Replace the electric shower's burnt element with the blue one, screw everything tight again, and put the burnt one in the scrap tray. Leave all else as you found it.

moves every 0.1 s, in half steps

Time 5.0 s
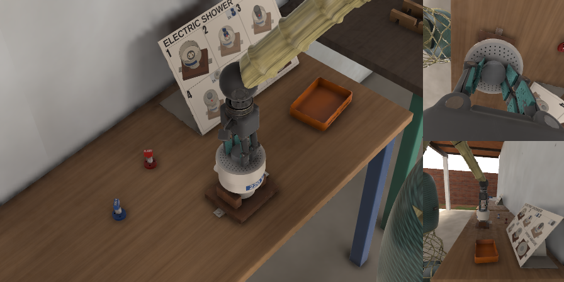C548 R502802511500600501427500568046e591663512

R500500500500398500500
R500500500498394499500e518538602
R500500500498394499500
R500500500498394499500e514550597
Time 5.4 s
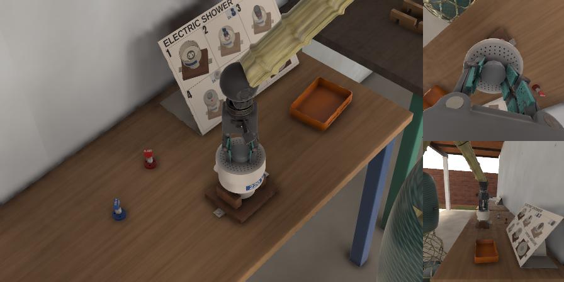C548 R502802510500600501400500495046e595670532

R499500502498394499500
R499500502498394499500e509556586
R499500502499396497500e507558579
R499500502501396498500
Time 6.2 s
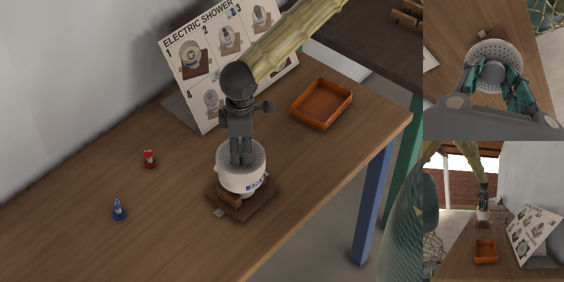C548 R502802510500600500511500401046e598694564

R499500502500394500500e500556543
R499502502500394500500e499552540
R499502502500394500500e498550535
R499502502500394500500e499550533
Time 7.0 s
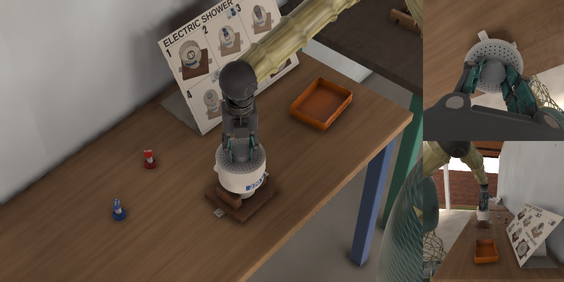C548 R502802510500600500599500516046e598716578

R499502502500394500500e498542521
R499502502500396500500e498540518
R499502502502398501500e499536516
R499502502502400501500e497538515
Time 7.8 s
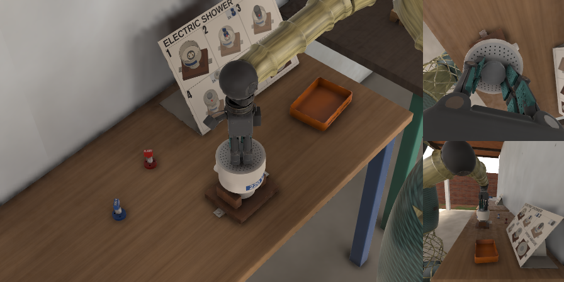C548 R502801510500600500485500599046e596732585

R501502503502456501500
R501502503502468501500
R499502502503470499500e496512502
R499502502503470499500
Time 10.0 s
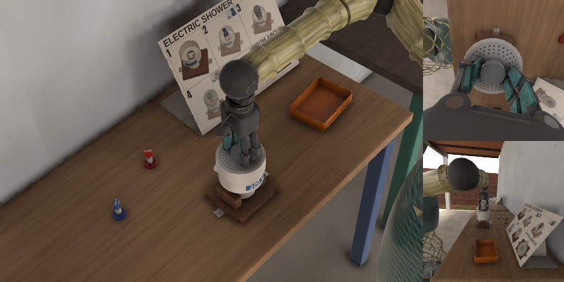C548 R502801511500600499440500580058e595746588

R501502498
hold
R500500500
R500500500501518498500
R500500500501544498500e499490497
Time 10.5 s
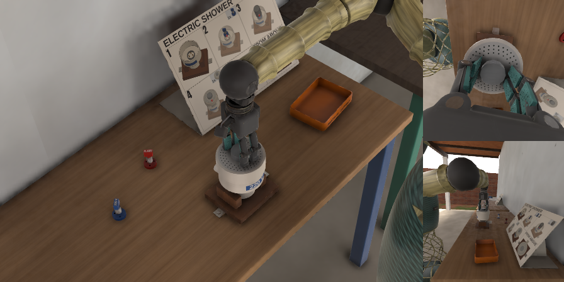C548 R502802511500600500445500583058e594745588

R499498497500568500500
R499498497501588503500e503476495
R499498497502598501500e502480497
R501500498500600500500
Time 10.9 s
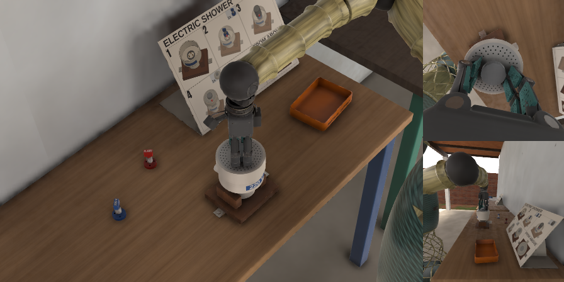C548 R502802510500600500504500600058e595741587

R498500499500602500500e504470493
R499498497499602502500
R500498500499600502500e504474493
R500498500500600500500
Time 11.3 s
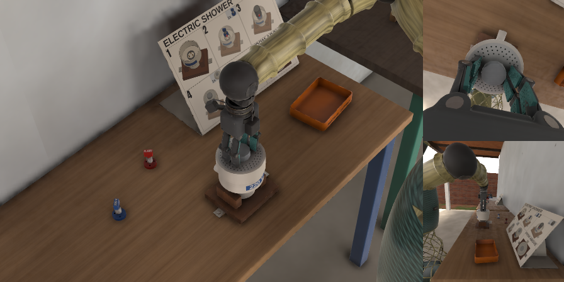C548 R502801510500600500573500569058e596734585

R500500500498602499500e502470489
R498498499500602500500e504472491
R500498500500600500500
R500498500499600502500e506462487
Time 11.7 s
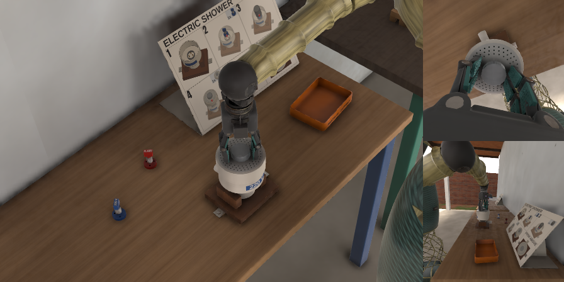C548 R502802510500600500600500498058e596727583

R501498498499602502500e505468489
R501500498500602500500e503466485
R500498500500604500500e502462482
R498498499500606500500
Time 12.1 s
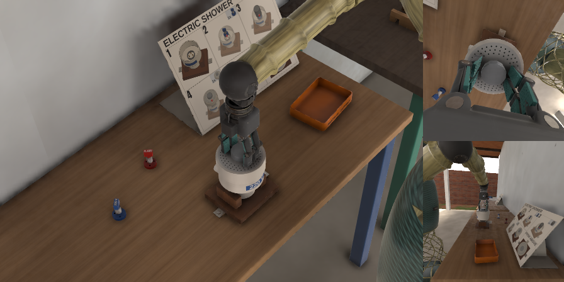C548 R502802510500600500569500427058e597719580

R500498500500606500500e503456478
R500498500500606500500
R500500500499606502500e504458476
R500498500499606502500
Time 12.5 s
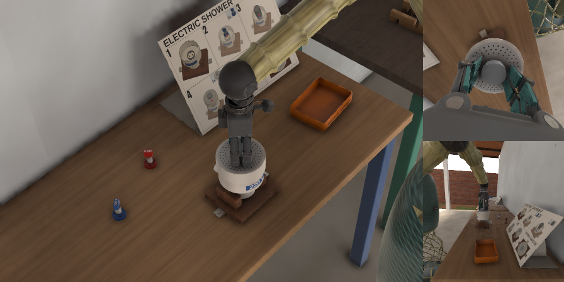C548 R502801510500600500494500400058e598709574

R500498500498606499500e502456472
R500498500500606500500
R500500500500606500500e501450462
R501498498500606500500e501454462
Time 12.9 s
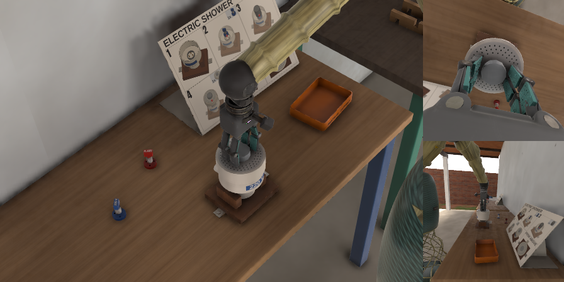C548 R502801510500600500423500436058e598698567

R500498500499606502500
R498498499499604502500e499446451
R499498497500604500500
R500498500498606499500e494446441
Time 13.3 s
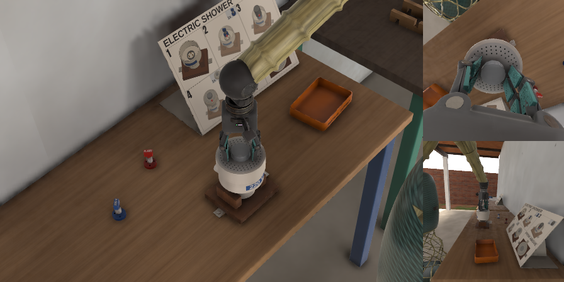C548 R502801510500600500401500511058e598686555

R500498500500606500500e495450439
R500498500500606500500
R500498500500598500500e494452431
R500498500500560500500
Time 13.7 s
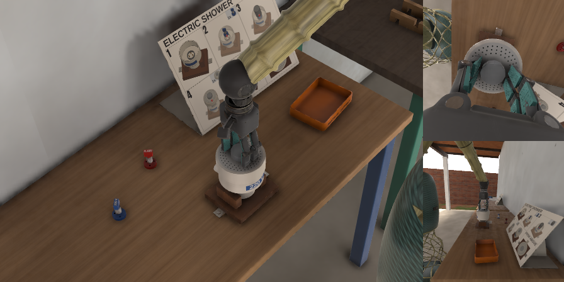C548 R502801510500600500439500579058e596675541

R502500501500520500500
hold
hold
hold
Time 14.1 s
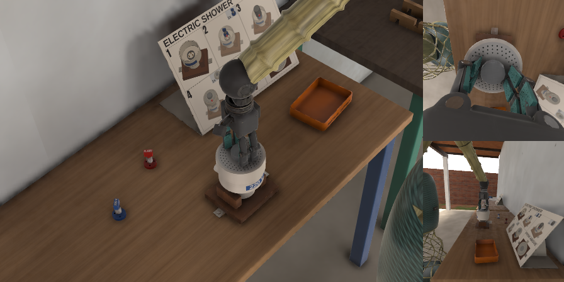C548 R502801511500600500446500584058e596674539

hold
R500500500500500500460
R498500499500500500460e499492487
R498500499500500500460e497490483
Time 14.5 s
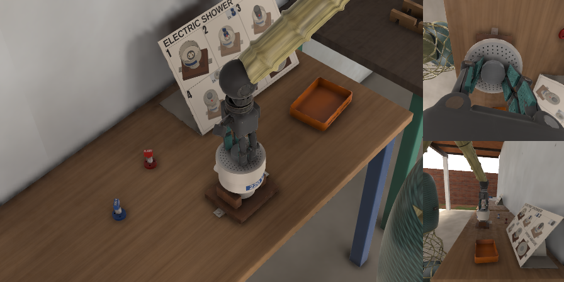C548 R502801510500600500446500584045e596673538

R497500501500500500460
R499500502500500500490
R500500500500500500490
R498500499500500500490
Re498492484
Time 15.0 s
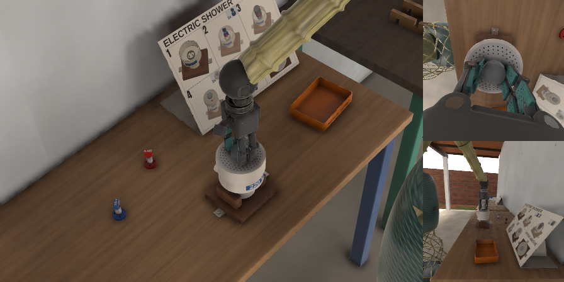C548 R502801510500600500446500584045e596672537

R498500499500484500500e498486474
R498500499502460501500e500494490
R498500499502432501500
R500500500500408500500e509536562
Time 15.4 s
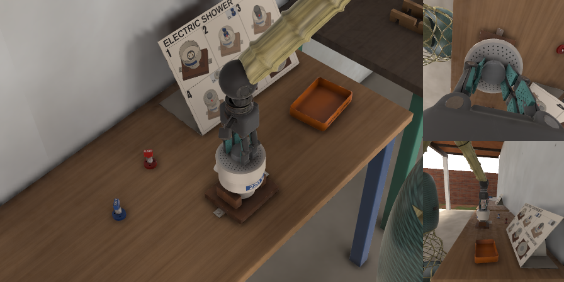C548 R502801510500600500424500565045e596672537

R500500500500396500500e511548577
R500500500500394500500e509554579
R498500499499394502500
R498500499499394502500e508558571
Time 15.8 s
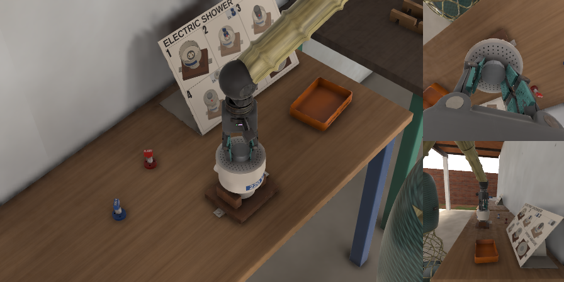C548 R502801510500600500400500491045e598683552

R498500499500394500500e504562568
R498500499498394499500
R498500499498394499500e503558553
R498500499500394500500e502560550
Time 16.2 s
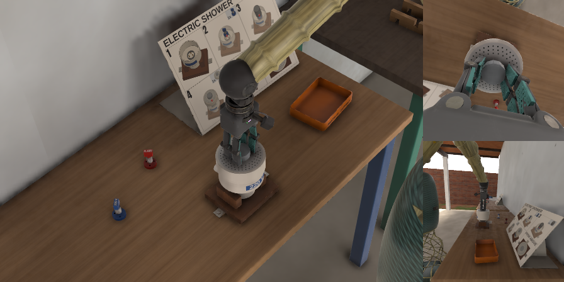C548 R502801510500600500439500421045e598695565

R498500499500394500500
R498500499500394500500e497552539
R498500499500394500500e496556538
R498500499500394500500
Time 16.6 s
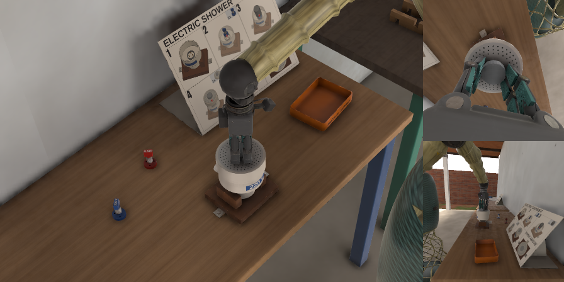C548 R502801510500600500515500401045e598707573

R498500499500394500500e496548527
R498500499500394500500e496550527
R498500499500394500500e494546523
R498500499500394500500e495544521
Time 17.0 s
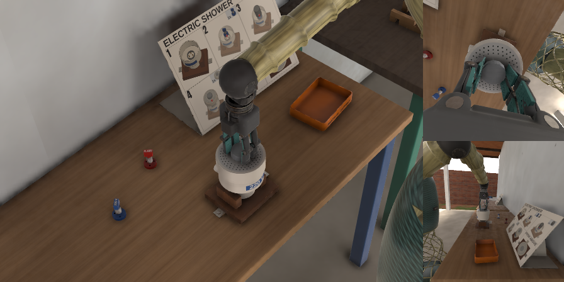C548 R502801510500600500582500443045e598717579

R498500499500394500500e495542518
R498500499500394500500e496540517
R498502499500394500500e494538515
R498502499500398500500e495536514
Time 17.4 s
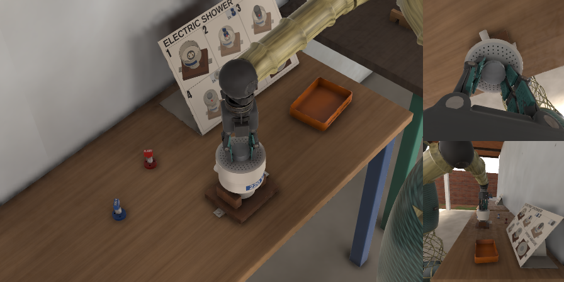C548 R502800510500600500598500521045e597726583

R498502499500400500500e495538514
R498502499500398500500
R498502499500398500500e496530509
R498502499502400501500e495536511
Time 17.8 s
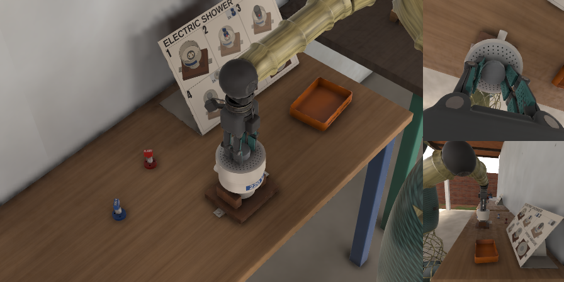C548 R502800510500600500555500583045e596733585

R498502499502400501500e493538510
R498502499500398500500
R499500497500398500500e494530506
R499498497500400500500
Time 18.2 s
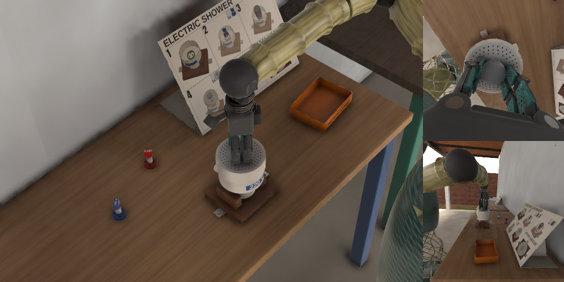C548 R502800510500600500481500598045e595740587

R499496497500406500500e495524504
R499494497502442501500
R498496499502480501500
hold
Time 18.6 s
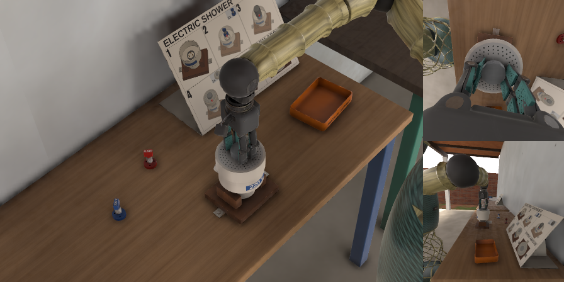C548 R502799510499600500440500580045e595742588

hold
R501494498500504500500e500500500
R501484498500510500500e498498499
R495474497500524500500
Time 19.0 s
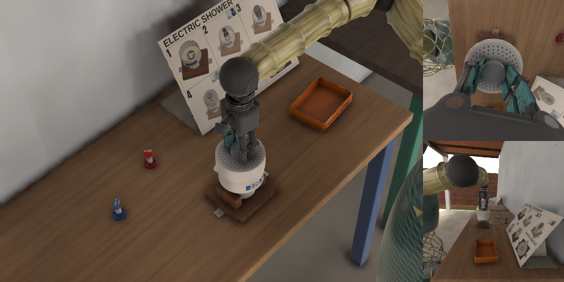C548 R502798510500600500443500582045e595742588

R485470494500542500500
R468470486500566500500e477464477
R451472479500584500500e462462467
R436484473500596500500e449462458
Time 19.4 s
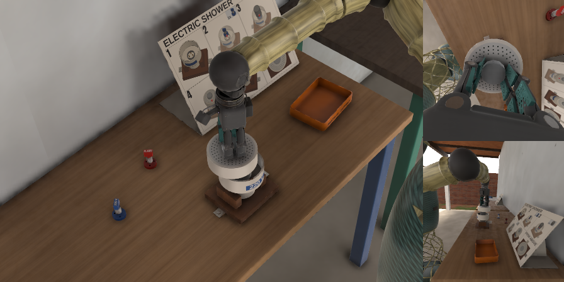C548 R495792507500600500487500599045e589735583

R425492468500600500500e440464452
R420500465499602502500e437468447
R420502468501604503500e441470445
R428514471501604503500e445478449
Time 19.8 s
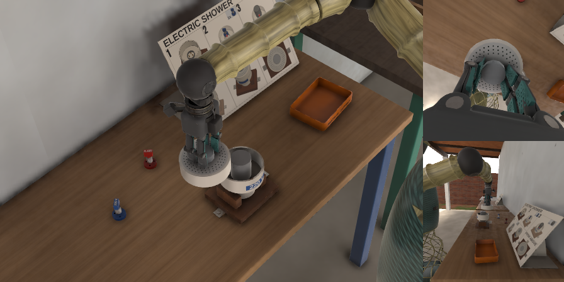C548 R478791500501600500561499580045e576728571

R438528475501604503500e452484453
R452548482501604503500e461490461
R466564486501602503500e467498470
R473576489499602502500e471504475
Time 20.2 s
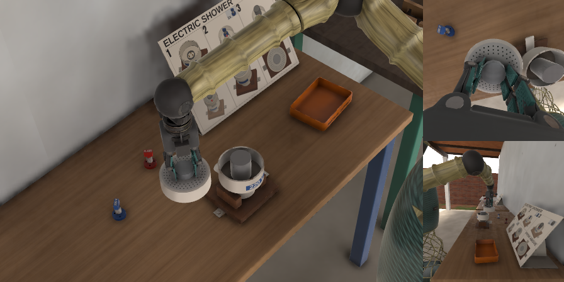C548 R467801496500600501599500513045e566726562

R480584491499604502500e472506476
R483586493499604502500e472508476
R484582492499602502500e472508476
R487572494500592500500e474508478
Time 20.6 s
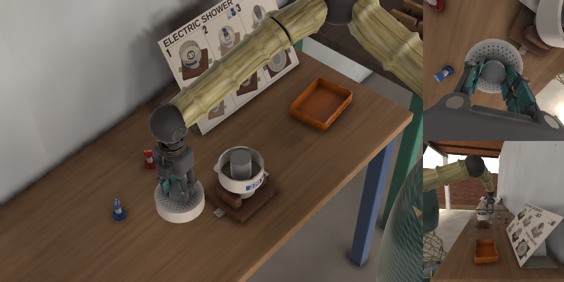C548 R462820494500600500579500438045e560727556

R491562496500576500500e479506481
R494546498501556503500e487502487
R499530497501536503500e493504493
R503516499500518500500e497504498
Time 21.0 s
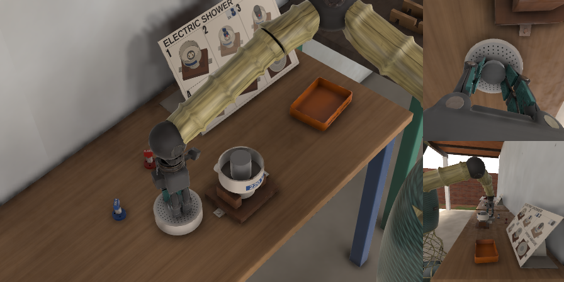C548 R461831493500600500544500410045e556728553

hold
R500504500
hold
hold
R500500500
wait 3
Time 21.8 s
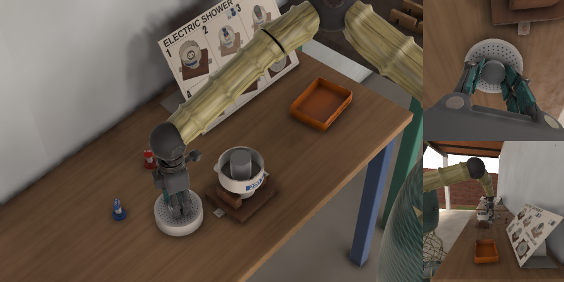C548 R461831494500600500542500409045e556729553

R500500500500500500523
R500502500
hold
R500502500
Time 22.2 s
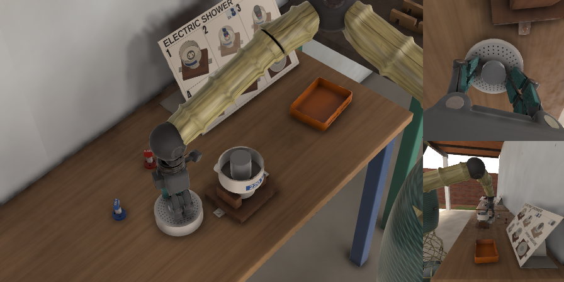C548 R461831494500600500542500409068e556729553

hold
hold
R501496498
R501490498500502500500
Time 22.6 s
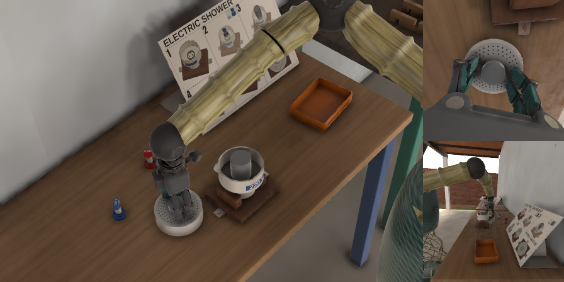C548 R461831493500600500542500409068e556729553

R502480501501512503500
R505468503502528508500
R511454505499544516500e536446507
R519442508496560527500e555428511
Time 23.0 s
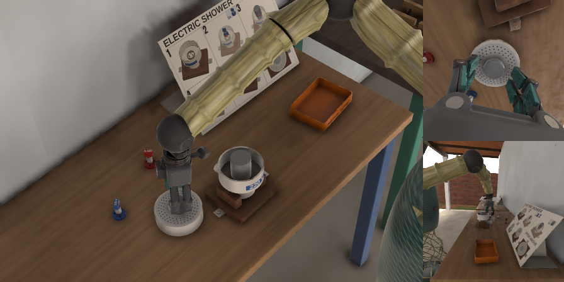C548 R463823494491600501516502401068e561721553

R524440511494568534500e567410504
R525444510489566534500e568412500
R523448508486562534500e563416492
R524452511485560533500e560420483
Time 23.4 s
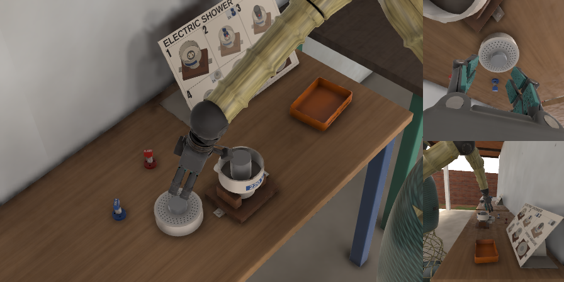C548 R468811497466594504467492406068e575701553

R528452512480562530500e560426480
R529452510475562526500e558434479
R536456515470566519500e556444485
R547464520466576508500e555458497
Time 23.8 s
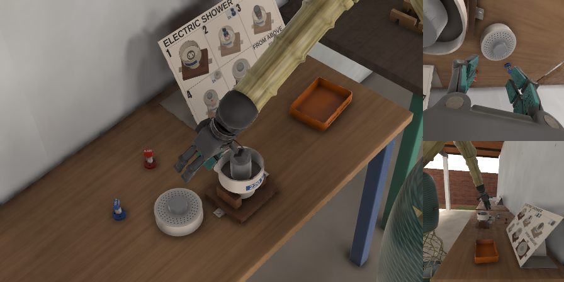C548 R476801500453588507430468437068e588686549

R559474523460582495500e550472508
R569486527459586482500e544488518
R572498529463588470500e533498520
R572508529466588460500e516506516
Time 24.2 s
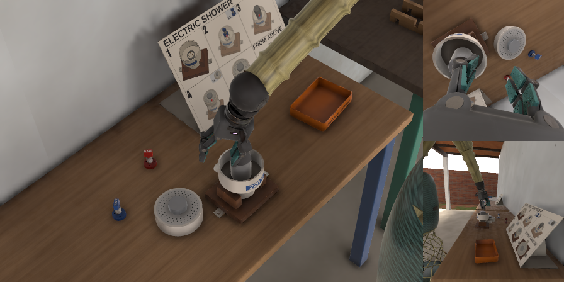C548 R491799506472596506404472504068e598682551

R565516525469590460500e502502504
R553526519476592464500e488496489
R537534513485588473500e474482460
R520538506491576482500e462456417
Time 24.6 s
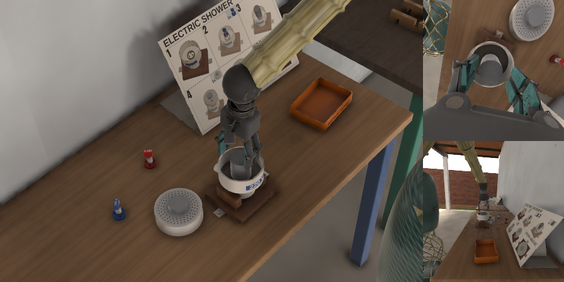C548 R501805511497600500425497566068e597680548

R508532498495560489500e461448397
R501520498501540496500e468460411
R501512503501522498500e482476442
hold
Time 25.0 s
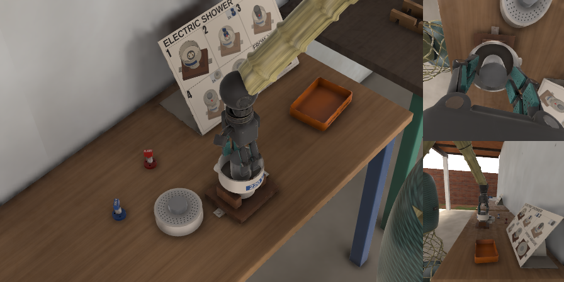C548 R502809511500600500446500584068e590672530

R500500500500502500500
hold
hold
hold
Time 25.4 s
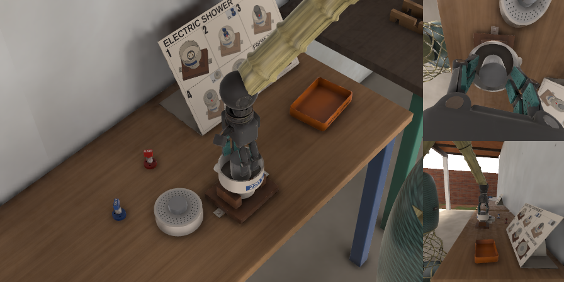C548 R502809511500600500446500584068e590671530

R500500500500500500460
R500500500500500500460
R501500498500500500460
R500500500500500500490
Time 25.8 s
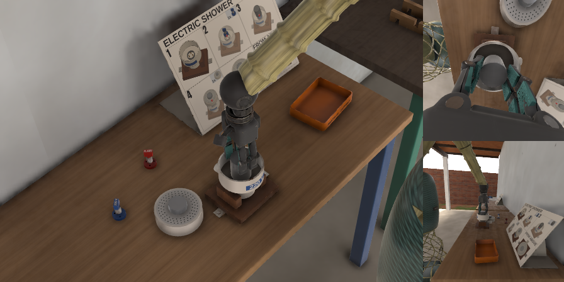C548 R502809510500600500446500584050e590671530

R500500500500496500490
R500500500500474500490e498496492
R500500500500448500500
R500500500502420501500
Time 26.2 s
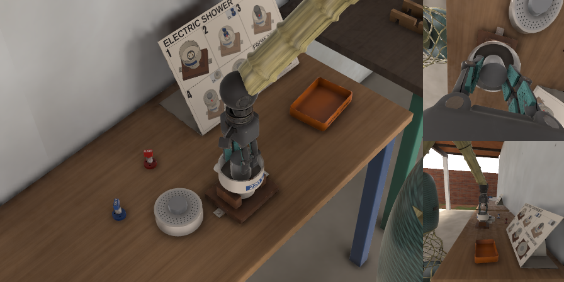C548 R502809510500600500426500567050e590672530

R500500500500400500500e513540577
R500500500500394500500e515550588
R500500500499394502500
R498500499499394502500e513556581
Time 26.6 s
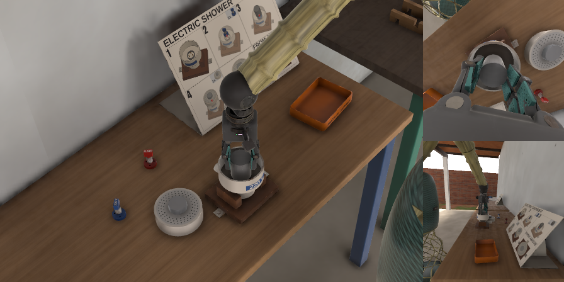C548 R502809510500600501400500493050e593681546

R498500499500394500500
R498500499498394499500e509560569
R498500499498394499500e508564566
R498500499498394499500e504562558
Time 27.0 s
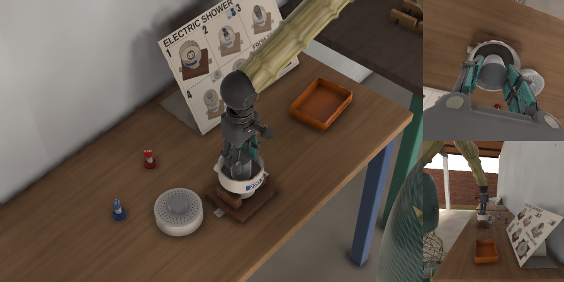C548 R502809510500600500437500422050e595693561

R498502499500394500500
R498502499500394500500e501554544
R498502499501394498500e500558543
R498502499501394498500
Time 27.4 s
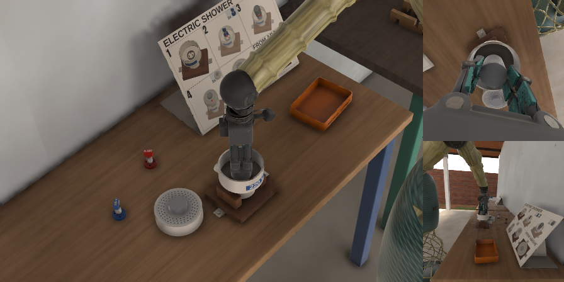C548 R502809510500600500513500401050e596705571

R498502499500394500500e499548530
R497502498500394500500e499550530
R497502498500394500500e498546525
R497502498500394500500e499544523
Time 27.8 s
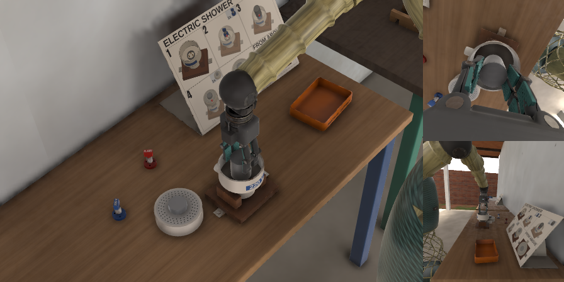C548 R502809510501600500581500441050e596715577

R497502498500394500500e499544523
R498502499499396502500
R498502499499398502500e499540519
R497502498500398500500e498540518
